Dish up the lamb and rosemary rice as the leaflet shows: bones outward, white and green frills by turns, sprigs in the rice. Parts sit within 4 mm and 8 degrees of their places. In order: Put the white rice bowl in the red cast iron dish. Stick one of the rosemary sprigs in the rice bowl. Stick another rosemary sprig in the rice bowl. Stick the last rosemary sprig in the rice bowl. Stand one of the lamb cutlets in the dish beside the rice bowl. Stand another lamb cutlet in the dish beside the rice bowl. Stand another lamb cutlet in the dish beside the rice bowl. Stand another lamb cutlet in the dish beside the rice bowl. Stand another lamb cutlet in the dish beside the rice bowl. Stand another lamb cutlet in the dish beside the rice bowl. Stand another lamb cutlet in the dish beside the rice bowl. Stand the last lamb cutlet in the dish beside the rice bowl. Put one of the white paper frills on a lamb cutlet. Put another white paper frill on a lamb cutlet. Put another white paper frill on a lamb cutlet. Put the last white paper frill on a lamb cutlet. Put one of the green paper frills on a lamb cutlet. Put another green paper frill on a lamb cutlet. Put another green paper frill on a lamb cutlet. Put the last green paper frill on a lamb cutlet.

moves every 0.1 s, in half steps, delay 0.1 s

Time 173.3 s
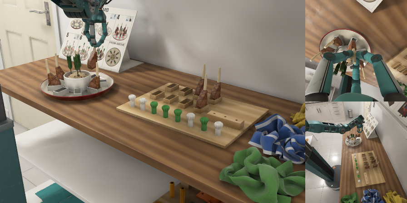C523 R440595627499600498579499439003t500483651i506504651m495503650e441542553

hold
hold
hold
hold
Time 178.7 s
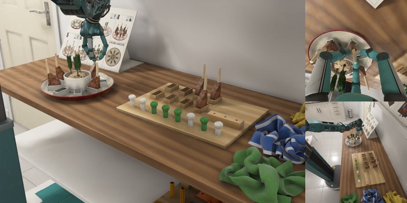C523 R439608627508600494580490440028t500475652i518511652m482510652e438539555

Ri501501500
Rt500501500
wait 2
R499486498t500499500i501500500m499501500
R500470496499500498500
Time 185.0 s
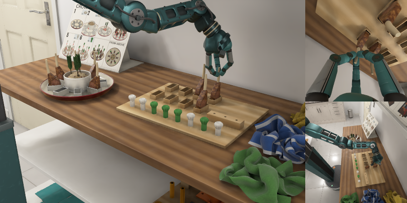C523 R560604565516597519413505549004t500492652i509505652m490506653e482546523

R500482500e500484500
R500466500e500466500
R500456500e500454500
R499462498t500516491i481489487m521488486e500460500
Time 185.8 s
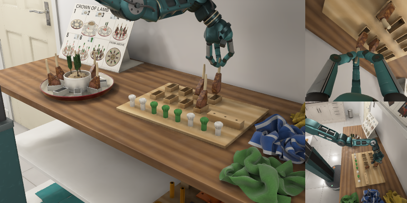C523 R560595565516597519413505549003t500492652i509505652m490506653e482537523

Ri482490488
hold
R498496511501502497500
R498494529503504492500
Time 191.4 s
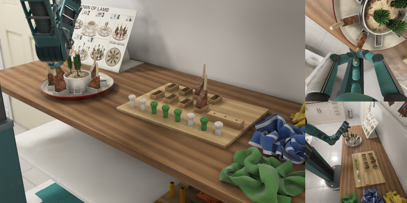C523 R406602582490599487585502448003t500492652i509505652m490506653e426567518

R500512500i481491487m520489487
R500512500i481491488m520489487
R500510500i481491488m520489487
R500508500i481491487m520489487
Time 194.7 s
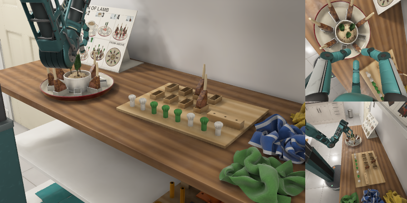C523 R434585587516590541599487491032t500476652i521512652m479512652e431570510

R599498507532454445500
R597498506524452441500
R596498504517452440500
R595496502510450438500
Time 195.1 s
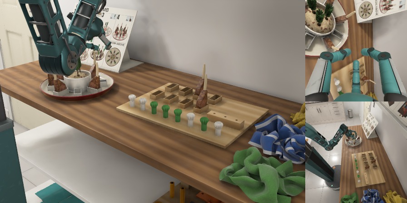C523 R455584589528569567586451515032t500476652i521512652m479512652e433572502

R592496501506450438500
R592496499500448438500
R591496497495448438500
R588496496490446440500
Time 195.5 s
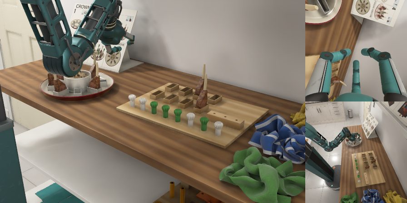C523 R474583590527553580548420537032t500476652i521512652m479512652e437572501

R588496494484446442500
R585494493480444443500
R584496491478442444500
R582496490475442447500
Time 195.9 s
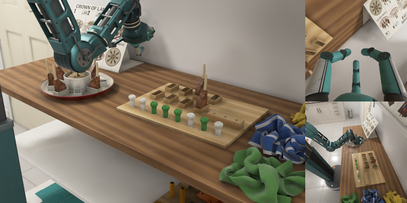C523 R492582588516552584495416554032t500476652i521512652m479512652e445569505

R579494489472442451500
R577494488470442451500
R577496488469440452500
R574498486466440455500
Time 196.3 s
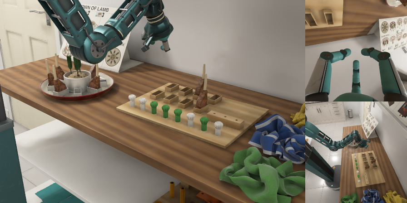C523 R508581586503564577445437555032t500476652i521512652m479512652e455564510

R574496486464440458500
R571498485463438461500
R571500485461438461500
R569504484460438464500
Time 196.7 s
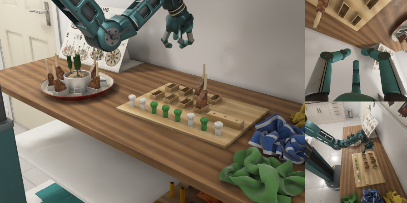C523 R524581582494582558411470534032t500476652i521512652m479512652e465557516

R569508484458438465500
R567516485457438467500
R563522486459442471500
R555532487465450477500
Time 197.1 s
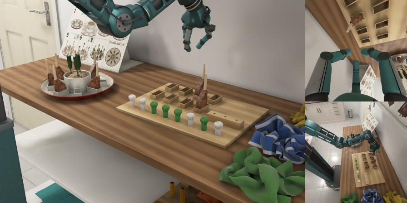C523 R538584578496596529400497495032t500476652i521512652m479512652e474548521

R541538490474462482500
R523544493484474487500
R510542498493486492500
R502530499497496497500
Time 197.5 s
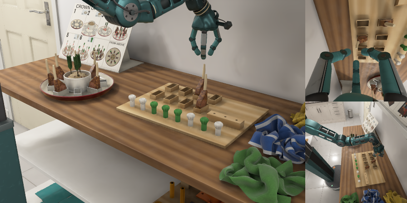C523 R547591576503600508406506467032t500476652i521512652m479512652e478542523

R500510500
hold
hold
R500520500t500502500i498499500m502499500
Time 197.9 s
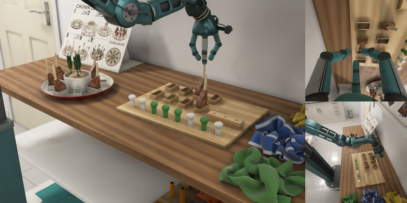C523 R548594575505600507407507465032t500476652i521512652m479512652e477542523

R498542501t500505500i496498500m504497500
R498550501
R501542502t500505500i496497500m504497500
R501524502t500505500i496497500m504497500
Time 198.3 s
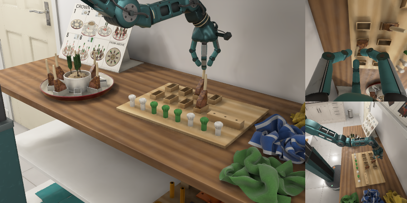C523 R547601575504600507407506465025t500480652i518510653m482510653e477542523

R500510500i496497500m504497500
Rt500505500i495497500m505497500
Rt500505500i495497500m505497500
Ri495497500m505497500
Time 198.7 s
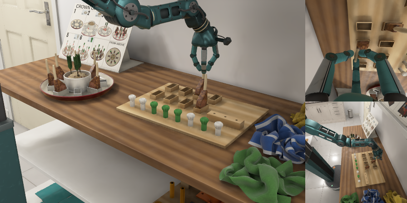C523 R548604576504600507407507465014t500485652i513508653m487508653e477542524

Rt500505500i495497500m505497500
Rt500501500i499499499m501499499
Rt500508495i490494493m511494493
Rt500516490i480488485m520488485
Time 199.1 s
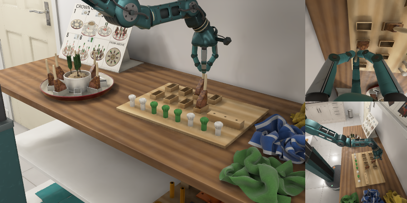C523 R548604576505600507407507465007t500488653i510506653m489506653e477542524

Rt500521487i474485480m526485480
R500496500
R500482500t500519488
R498464501i476486482
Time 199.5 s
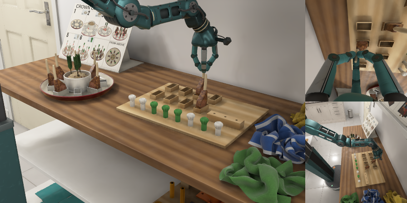C523 R548604575504600507407507465003t500490651i509505652m491505652e477542523

R489444504
R475432512501504502500
R449432524499512503500
R423440534497522503500
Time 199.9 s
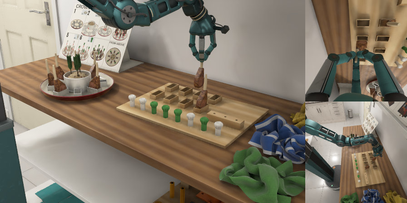C523 R544592577504600508406507467003t500490651i509505652m491505652e476544524

R398454546497530503500
R383464552496536501500
R373478553496538501500
R370484552498538501500
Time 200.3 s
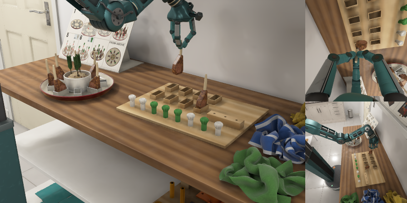C523 R523583586505600505401506487003t500490651i509505652m491505652e466547530

R369490550498536501500
R369494549498532501500
R367498545498530501500i476486481m517490486
R367500543498528501500
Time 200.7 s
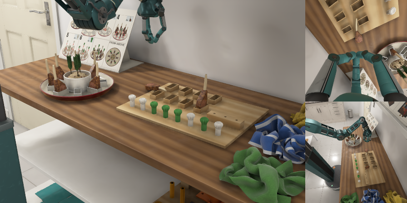C523 R497581596507600504401506512000t500491651i507504651m497501648e452547538

R370504542501522502500t500498502i500500502m495503505
R416504526501512502500t500501502i498499502m497502505
Rm498501504
Rt500505500i495497499m501499501
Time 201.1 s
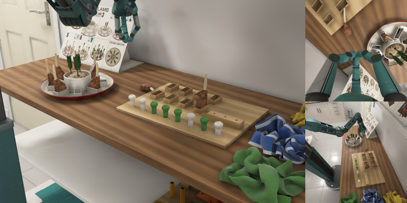C523 R475582603507600503403506525001t500490653i508505654m494504652e440546544

Rt500505498i492495496m506497497
R502500499t500505497
Rt500505497
R498500501
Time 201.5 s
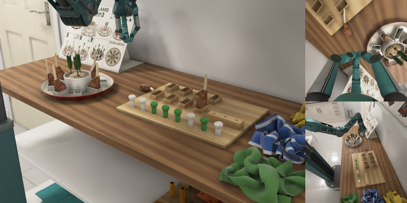C523 R476582602506600503403505524000t500491653i507504654m494503653e440546544

R506512500498498501500t500500499i498499498m500500499
R518530497496498501500t500484501i512507500m486508501
R535560495494494502500t500475500i525515499m474515500
R550588496495492504500t500472500i527516499m473516500
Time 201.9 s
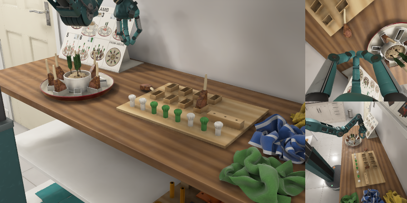C523 R478586602506600502403505523012t500484653i511506653m488507653e441546544

R558606495498492505500t500481499
R557608493502492506500
R548590492506494504500i504502500
R534564493508496503500
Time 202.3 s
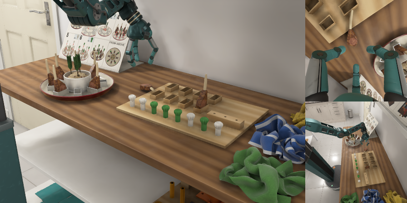C523 R489607601502600500401502517063t500460653i535520652m465520652e447545542

R518534497
R508514499
hold
hold
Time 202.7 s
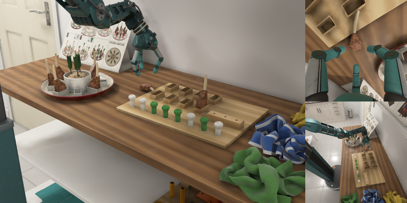C523 R492613600500600503401500516065t500460652i535520652m465520652e450545541

hold
R500506500e500508500
R500520500e500522500
R500536500e500538500
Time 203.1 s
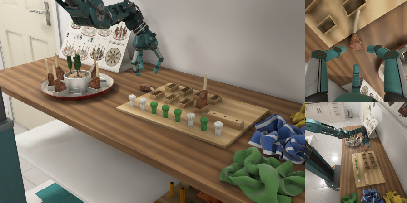C523 R492614600501600503401500516065t500460652i535520652m465520652e450546541

R500542500e500544500
R500536500e500538500
R500518500e500520500
hold
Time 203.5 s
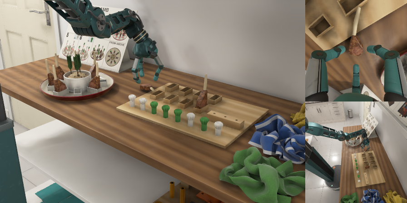C523 R492622601501600503401500516065t500460652i535520652m465520652e450553541

hold
hold
hold
R500502500
R500506500
